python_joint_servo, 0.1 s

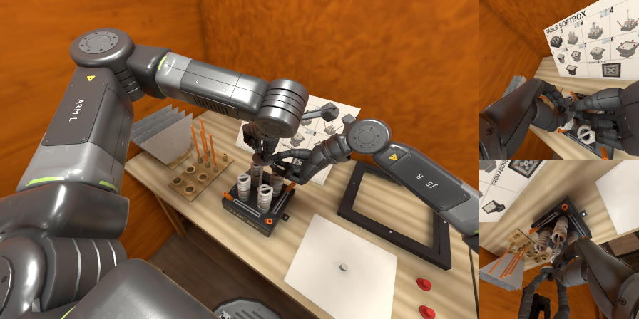R joints 76 16 -71 88 -79 67 -32, 437 148 1025, -18 97 -15, -5 -16 -98, 0, tips 14 38 124, 23 51 125, 5 53 125, -11 43 55, -22 42 51. L joints 114 39 -103 123 73 -101 119, 429 176 1044, 0 0 -100, -77 -64 0, 20, tips 16 -29 124, 24 -64 125, 6 -64 125, -10 -40 66, -22 -39 60. Torso joints 300. Base. Head 30 43. Camera 81 43 1393, 60 37 -71, 50 -86 -2
right.servo_j([1.327, 0.277, -1.246, 1.534, -1.387, 1.173, -0.566])
right.gripper.move(0.000)
right.move_thumb(0.014, 0.038, 0.124)
right.move_index(0.023, 0.051, 0.125)
right.move_middle(0.005, 0.053, 0.125)
right.move_ring(-0.011, 0.043, 0.055)
right.move_little(-0.022, 0.042, 0.051)
left.servo_j([1.996, 0.677, -1.800, 2.139, 1.281, -1.760, 2.085])
left.gripper.move(0.020)
left.move_thumb(0.016, -0.029, 0.124)
left.move_index(0.024, -0.064, 0.125)
left.move_middle(0.006, -0.064, 0.125)
left.move_ring(-0.010, -0.040, 0.066)
left.move_little(-0.022, -0.039, 0.060)
torso.move(0.300)
base.move(0.000, 0.000, 0.000)
head.move(0.530, 0.758)

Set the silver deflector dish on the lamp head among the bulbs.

right.move_thumb(0.017, 0.055, 0.118)
right.move_index(0.020, 0.040, 0.120)
right.move_middle(0.005, 0.046, 0.121)
right.move_ring(-0.011, 0.044, 0.055)
right.move_little(-0.022, 0.041, 0.051)
left.servo_j([1.995, 0.678, -1.801, 2.139, 1.280, -1.760, 2.083])
left.gripper.move(0.014)
left.move_thumb(0.014, -0.031, 0.124)
left.move_index(0.024, -0.061, 0.125)
left.move_middle(0.006, -0.060, 0.125)
left.move_little(-0.021, -0.039, 0.059)
